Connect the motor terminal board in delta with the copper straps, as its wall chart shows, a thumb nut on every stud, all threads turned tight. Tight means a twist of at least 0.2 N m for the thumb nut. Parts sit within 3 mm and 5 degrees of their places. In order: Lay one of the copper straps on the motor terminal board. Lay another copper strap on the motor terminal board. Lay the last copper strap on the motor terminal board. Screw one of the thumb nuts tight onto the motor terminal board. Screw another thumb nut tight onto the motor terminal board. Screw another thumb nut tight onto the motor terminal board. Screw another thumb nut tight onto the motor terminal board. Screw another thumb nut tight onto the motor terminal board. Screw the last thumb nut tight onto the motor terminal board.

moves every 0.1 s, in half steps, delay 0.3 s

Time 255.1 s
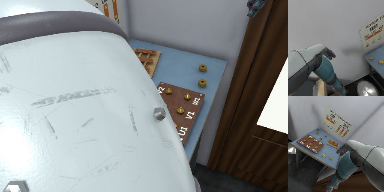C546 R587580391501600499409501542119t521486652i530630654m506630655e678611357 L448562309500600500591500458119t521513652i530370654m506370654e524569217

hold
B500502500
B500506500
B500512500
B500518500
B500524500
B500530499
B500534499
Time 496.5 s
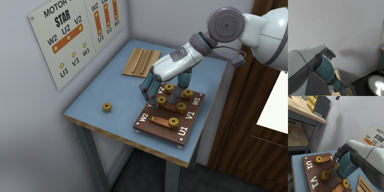C546 R511629366485599496405485471030t522533653i534584655m508583654e648588349 L429562269500600500591500458119t521513652i530370654m506370654e505569177

R500500500505430492500t500509500i500490500m501492501
R501498503499446497500t500510500i500493499m500490500
R501500503498476499500t500505500i500498499m500500499
R502500501t501511496i499492497m499494496
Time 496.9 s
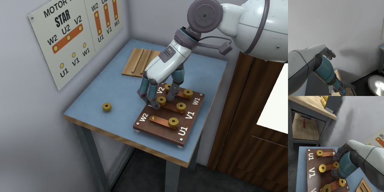C546 R511631368500600500416500446024t521536653i534579655m509581655e636581354 L429562269500600500591500458119t521513652i530370654m506370654e505569177

Rt502524491i498486495m499488494
Rt502525490i497484495m499485494
Rt502522492i497487496m500486495
hold
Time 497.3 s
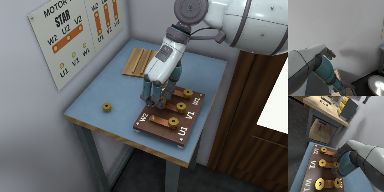C546 R511631368500600500427500432017t522540653i534576655m509579654e633580355 L429562269500600500591500457119t521513652i530370654m506370654e505569177

R500498500500514500500m500487495
R498498499500540500500
R498498499500562500500e549526484
R498498499502570501500t502526490i497487495m499486494
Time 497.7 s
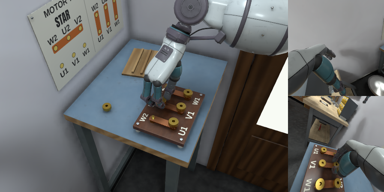C546 R511631368500600500425500434015t522540653i534574655m509578654e633580355 L429562269500600500591500457119t521513652i530370654m506370654e505569177

R498498499502570501500t502529489i497485495m499485494
R498498499501568503500t503532487i497484494m499483493
R498498499501568503500
R498498499502568501500e514542459
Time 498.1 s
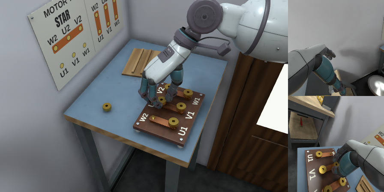C546 R511631367501600500403501474015t522541653i534574655m509578654e643586351 L429562269500600500591500457119t521513652i530370654m506370654e505569177

R498498499502570501500
R498498499500570500500
R498498499500570500500
R498498499501568498500
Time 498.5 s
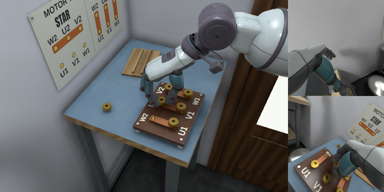C546 R510631367500600499403500522014t522541653i534573654m509578655e646594344 L429562269500600500591500457119t521513652i530370654m506370654e505569177

R498498499503568499500
R497500501503570499500
R497500501501570498500
R497498501501570498500
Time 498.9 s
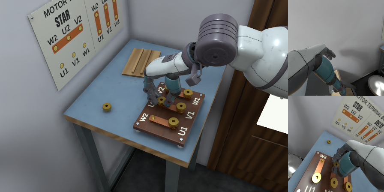C546 R510631367500600499424500565014t522541653i534573654m509578655e641602332 L429562269500600500591500458119t521513652i530370654m506370654e505569177

R497498501502554497500
R500498500502528497500
hold
hold
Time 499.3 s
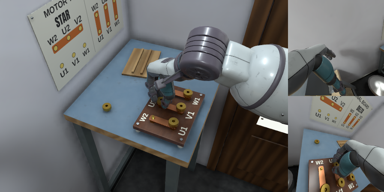C546 R509631367499600500461500592014t519540653i534572654m509578655e629608320 L429562269500600500591500458119t521513652i530370654m506370654e505569177

R502500501499520497500
R501500503498540499500t507533487m499482492
R501500503500550500500
R502500501501550498500
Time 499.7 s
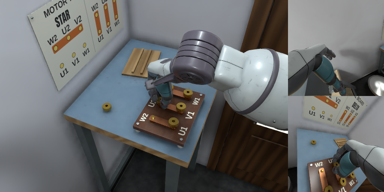C546 R509631367500600500468500595014t519540653i534572654m509578655e627608318 L429562269500600500591500458119t521513652i530370654m506370654e505569177

R502498501499546497500e447494475
R503498502499540497500t511533487
R503498502501526498500
R502498501500498500500
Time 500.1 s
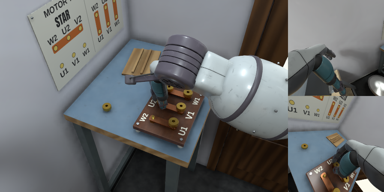C546 R509631367499600500501500600014t515541652i534571654m510579655e616608311 L429562269500600500591500458119t521513652i530370654m506370654e505569177

Rt514534486i497488495m498481491
hold
hold
hold
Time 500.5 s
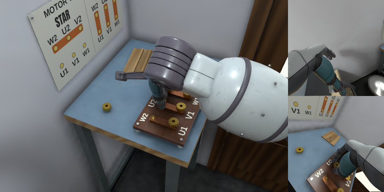C546 R509631367499600500507500600015t516540652i534571654m510579655e615608310 L429562269500600500590500457119t521513652i530370654m506370654e505569177

R503498499499490497500t514534486
R506498499499480497500t511526491i497490496m498485494
R507500500499480497500t496507498i499497499m499495498
R507498500498484499500t491498500i500501500m501500500
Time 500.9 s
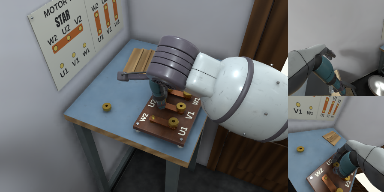C546 R509631367499600500504500600013t524542652i534571654m510579655e615608310 L429562269500600500591500457119t521513652i530370654m506370654e505569177

R506498499498488499500t491498500m501501500
R504496500500492500500t492498500i500501500m501501500
R500482500500494500500
R491468499498490499500t499498499i500501499m500503499
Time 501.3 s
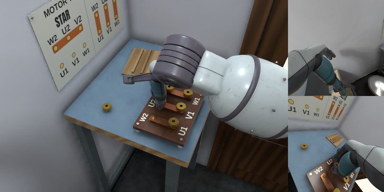C546 R509630367500600500493500600019t520538653i535574654m510580655e619608313 L429562269500600500591500457119t521513652i530370654m506370654e505569177

R474460500498470499500t501494499i500508499m500506499
R461468501500448500500t503492500i500511500m499507500e510480547
R450480504500434500500t503495501i499509501m499504500e517476556
R445488505500430500500t503498501m499501500e512472555
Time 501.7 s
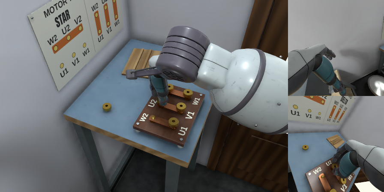C546 R507625367500600500483500599024t517535652i535576654m510583654e618607315 L429562269500600500590500457119t521513652i530370654m506370654e505569177

R440496504497430501500m500499500
R440500504497430501500
R440500504498430503500m500499500
R440498504498430503500
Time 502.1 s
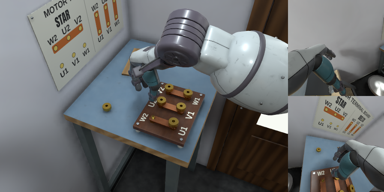C546 R497622368502600501441500580036t520530653i534585654m509587654e620601326 L429562269500600500591500457119t521513652i530370654m506370654e505569177

R440500504498432503500
R440502504498432503500
R442506506498430503500
R442510506499430502500
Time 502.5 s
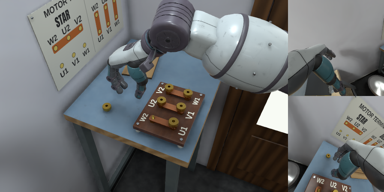C546 R484622369502600501410501544035t521530653i534585654m509586654e616593336 L429562269500600500591500457119t521513652i530370654m506370654e505569177

R446518506497432501500
R455528504497438501500
R470534502498454503500
R484532499498474503500
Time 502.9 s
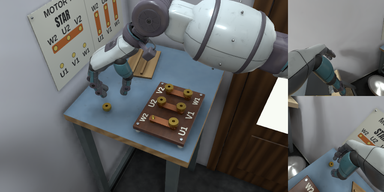C546 R473624370501600501400501497035t521530653i534585654m509586654e605583342 L429562269500600500591500457119t521513652i530370654m506370654e505569177

R496520500499488502500
hold
R500500500500500500500
hold
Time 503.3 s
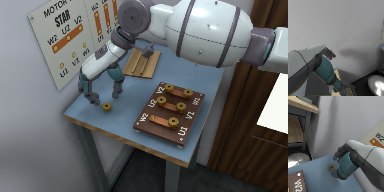C546 R469630370500600500403500474035t521530653i534585654m509586654e598579342 L429562269500600500591500457119t521513652i530370654m506370654e505569177

hold
hold
hold
hold
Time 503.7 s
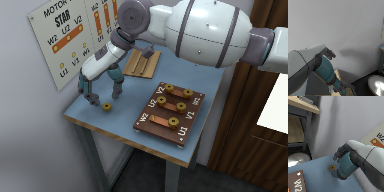C546 R469630370500600500403500474035t521530653i534585654m509586654e598578342 L429562269500600500591500457119t521513652i530370654m506370654e505569177

hold
R499512502
R499524502
R499536502
R499538502
R499532502
